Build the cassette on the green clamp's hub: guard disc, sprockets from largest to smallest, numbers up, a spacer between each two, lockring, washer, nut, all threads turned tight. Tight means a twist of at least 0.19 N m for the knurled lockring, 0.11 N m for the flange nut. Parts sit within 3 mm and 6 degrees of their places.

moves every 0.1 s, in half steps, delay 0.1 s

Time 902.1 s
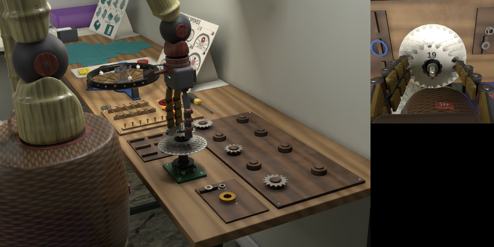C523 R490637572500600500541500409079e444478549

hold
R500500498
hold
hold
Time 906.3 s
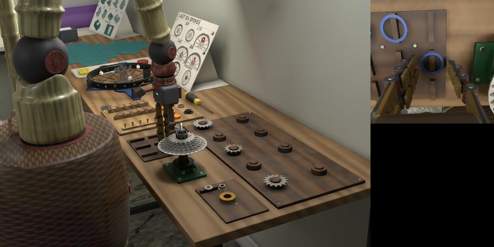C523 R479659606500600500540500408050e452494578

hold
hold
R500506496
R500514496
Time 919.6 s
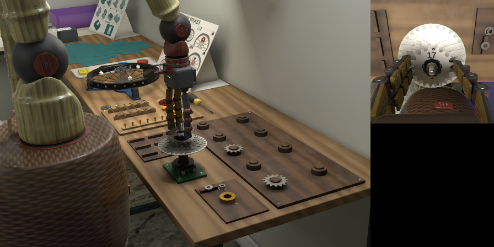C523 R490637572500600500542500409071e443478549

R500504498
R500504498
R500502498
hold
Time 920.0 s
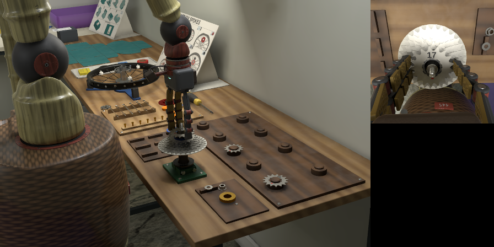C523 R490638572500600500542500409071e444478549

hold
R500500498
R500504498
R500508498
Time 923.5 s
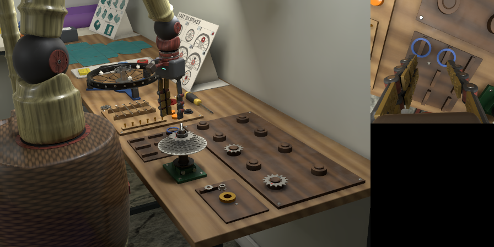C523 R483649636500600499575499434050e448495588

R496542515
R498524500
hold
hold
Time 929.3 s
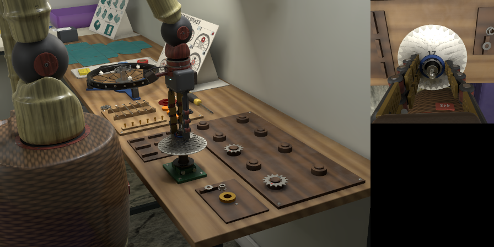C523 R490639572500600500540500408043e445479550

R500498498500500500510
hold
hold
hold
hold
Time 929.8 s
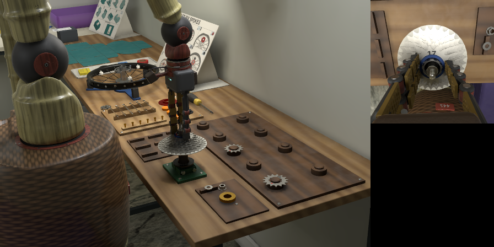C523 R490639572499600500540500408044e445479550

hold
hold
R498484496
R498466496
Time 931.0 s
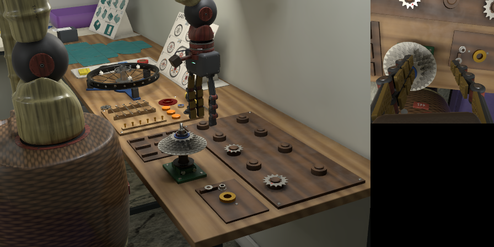C523 R509626563499600501554501416068e444476544

R589546451498476498500
R585552452500476498500
R585554452500478498500
R585554452500478496500
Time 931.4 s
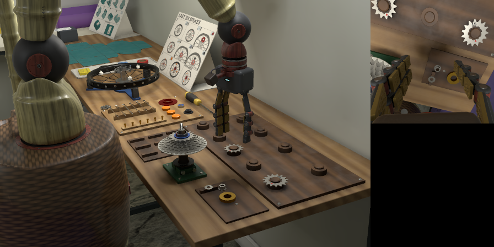C523 R530638552498600501569502428074e467487542

R587554452498476496500
R585556452498476496500
R572558461500482498500
R553560472500488498500
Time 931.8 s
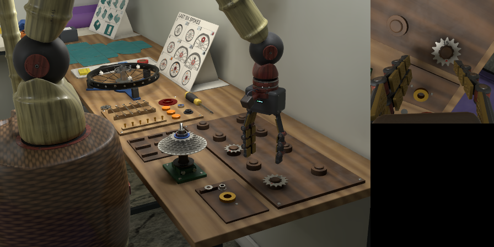C523 R547649543498600501579502439074e483499538

R528550483
R507536493
R498518500500498496500
hold
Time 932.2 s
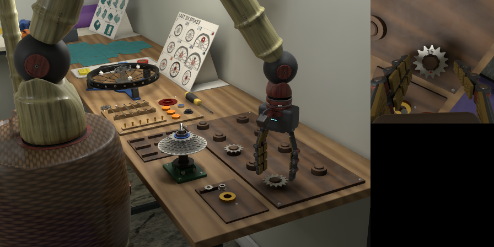C523 R551658540499600500581501441074e489505537

hold
hold
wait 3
R496496502
hold
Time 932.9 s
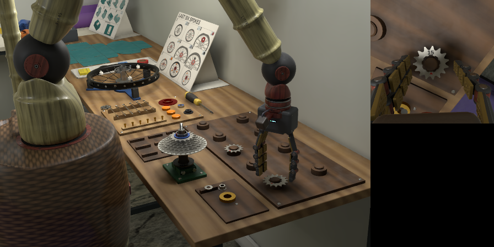C523 R551658541500600500581500442074e489505538

hold
hold
R496506500
R496514500
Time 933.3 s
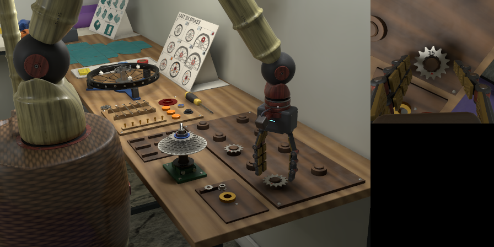C523 R551658541500600500581500442074e489505538

R496518500
R498514500
R498508500
R498500500
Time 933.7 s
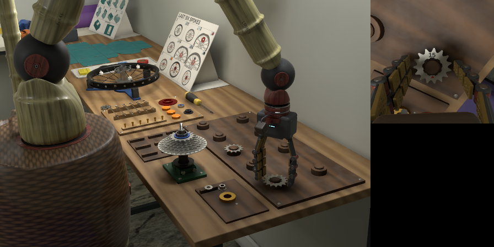C523 R551662541500600500581500442074e491508538

hold
R498496500500500500484
hold
hold
hold
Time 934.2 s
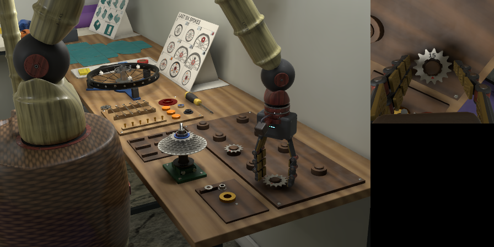C523 R551662541500600500581500442074e491508538

hold
hold
hold
hold
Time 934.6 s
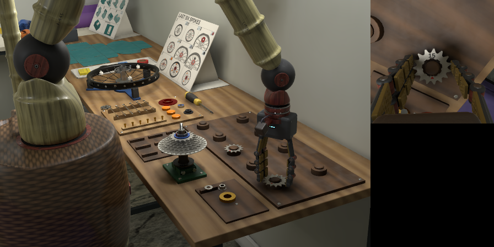C523 R551662541500600500581500442064e491508538

R498494500
R498484500500500500494
R496468500500502500500
R481450508500508500500
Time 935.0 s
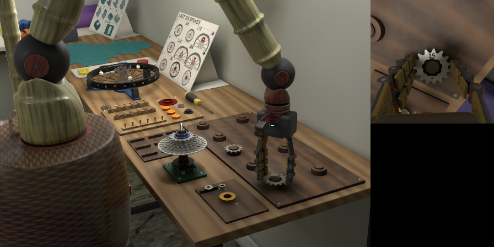C523 R551660541500600500581500442063e491507538

R462440517500512500500
R441436529500516500500
R428440537500518500500
R422444541500520502500
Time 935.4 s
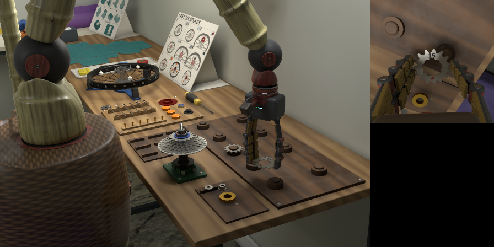C523 R540647546501600500574499433063e478494540

R422444541500520502500
R422444541500520502500
R420444539500520502500
R420444539500520502500
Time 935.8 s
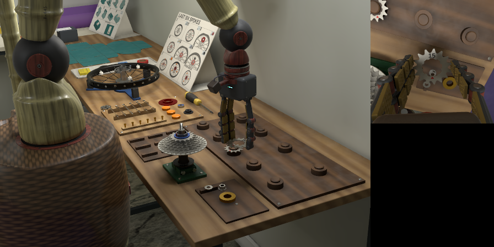C523 R526638554501600500565499424063e466486543

R420444539500520504500
R418448540502520504500
R416454542502520502500
R412468542500520502500
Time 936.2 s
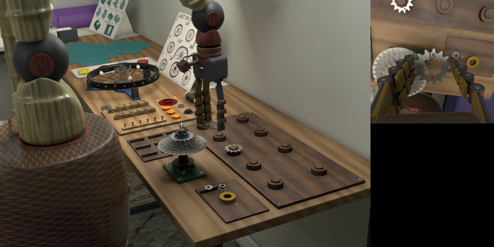C523 R507626564501600500552499414063e444476544

R412482542500520502500
R426506537502516502500
R443526529502510502500
R467544514
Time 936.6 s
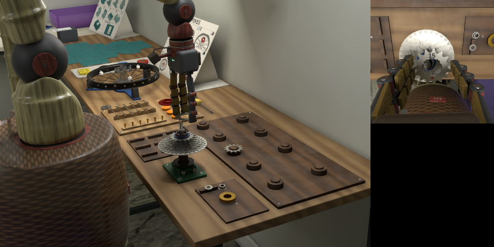C523 R492626571501600499542499409063e436474544

R488550503
R498542498
R500524498
R498508498
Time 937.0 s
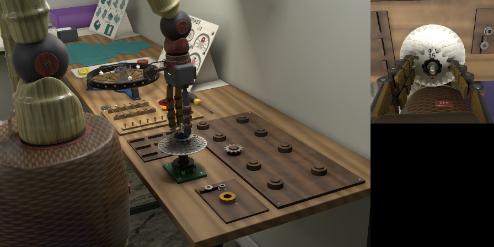C523 R490636572500600500541500409063e442478549

hold
hold
hold
hold
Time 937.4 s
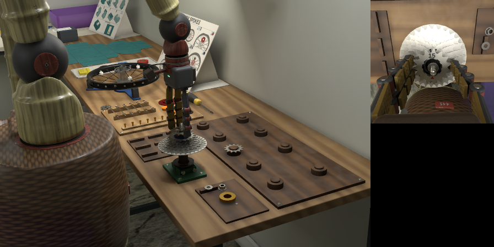C523 R490636573500600500541500409063e442478549

hold
R500498496
R499498494
hold
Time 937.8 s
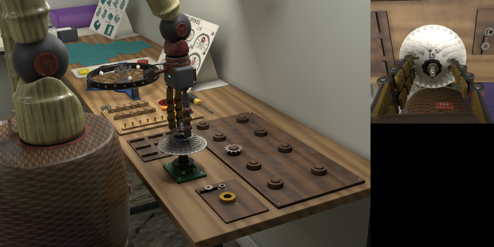C523 R490636572500600500541500409063e442478549

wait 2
R498498498
R498502498
R500504498
hold
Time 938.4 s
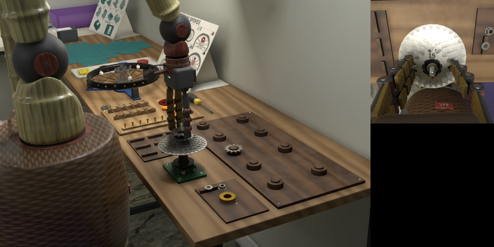C523 R490637572500600500541500409063e443478549

R500500498
hold
R498502496
R498506496
R498508496
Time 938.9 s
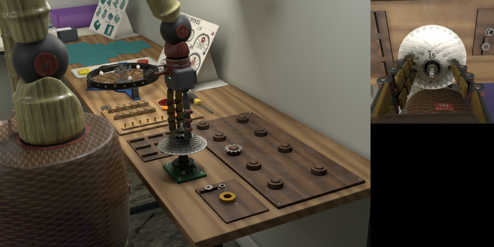C523 R490637572500600500541500409063e444478549

hold
hold
hold
hold
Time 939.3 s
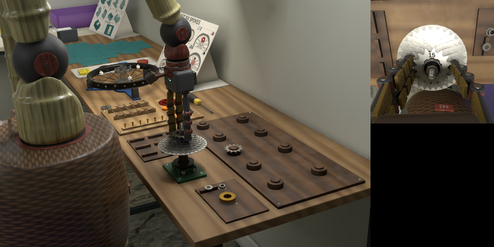C523 R490639572500600500541500409063e444479550

R498498498500500500510
hold
hold
hold
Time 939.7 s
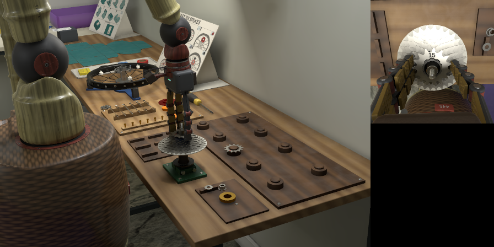C523 R490639572500600500541500409063e444479550

hold
hold
hold
R500486496
R500470498
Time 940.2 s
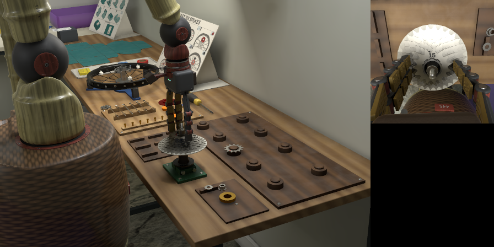C523 R490639572500600500541500409073e444479549

R500454498
R500446498500500500477
R499446522
R497454561
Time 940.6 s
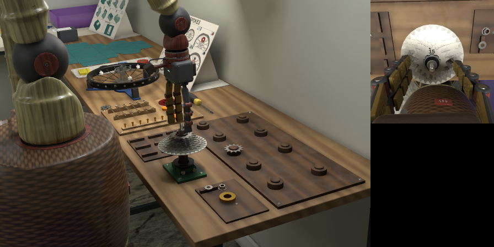C523 R490630572501600500541500409073e436474546

R495472593
R495496609
R493522610
R492542604
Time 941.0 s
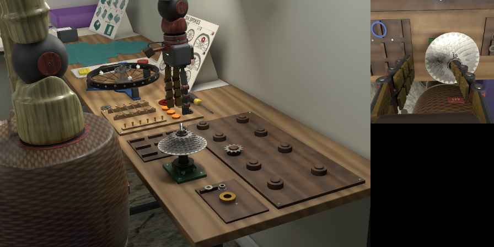C523 R490626592501600499541498409057e439476556

R493558593504502502500
R492570587
R494576583
R493578581
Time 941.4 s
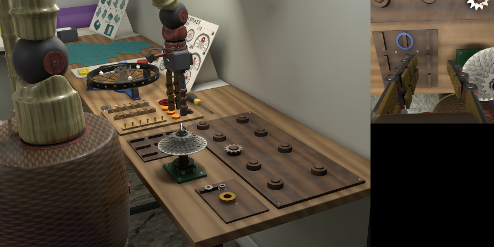C523 R489637610500600499540499409050e446483568

R494578569
R494576553
R497562530
R497542510
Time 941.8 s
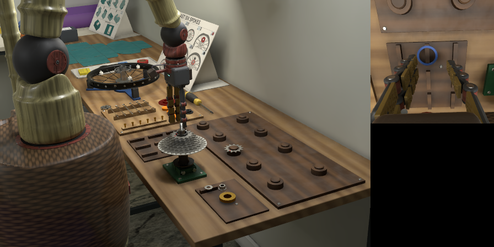C523 R488655626500600499540499409050e454497586

R498522498
hold
hold
hold
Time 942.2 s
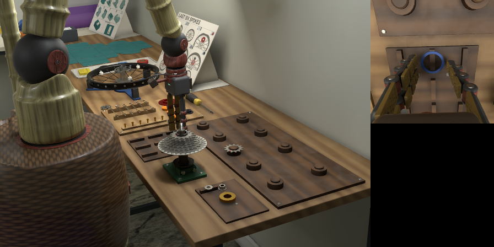C523 R488659627500600500541500409050e455499587

R500500498
R500506498
R500514496
R500518496
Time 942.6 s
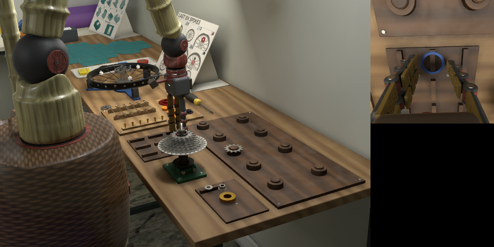C523 R488660627500600500541500409050e455500588

R500514498
R498506498
R498500498
hold
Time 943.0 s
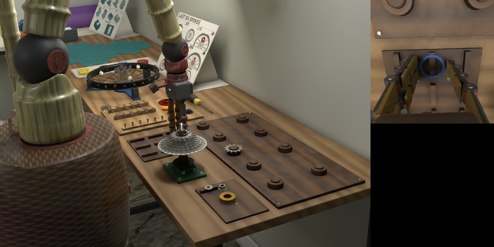C523 R488663627500600500540500409050e456502589

R500496498500500500488
hold
hold
hold
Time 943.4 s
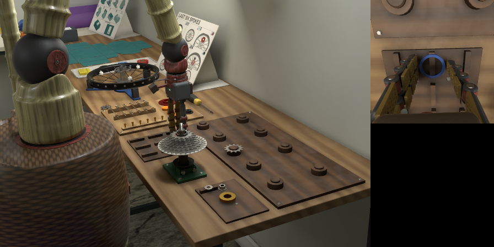C523 R488664627500600500541500409050e457502589

hold
hold
hold
R498496498500500500493
